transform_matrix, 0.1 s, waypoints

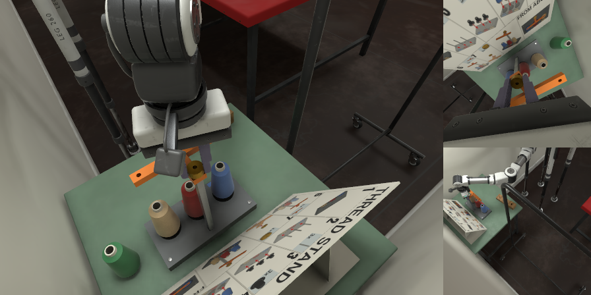R 879 32 1050, 0 0 -100, -19 -98 0, 24. Base. Camera 1108 -9 1379, -58 22 -79, 43 90 -7
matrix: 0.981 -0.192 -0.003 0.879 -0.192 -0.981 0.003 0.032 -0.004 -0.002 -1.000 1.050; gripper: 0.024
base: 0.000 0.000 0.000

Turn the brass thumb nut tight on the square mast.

matrix: 0.983 -0.185 -0.003 0.879 -0.185 -0.983 0.003 0.032 -0.004 -0.003 -1.000 1.049; gripper: 0.034
base: 0.000 0.000 -0.001
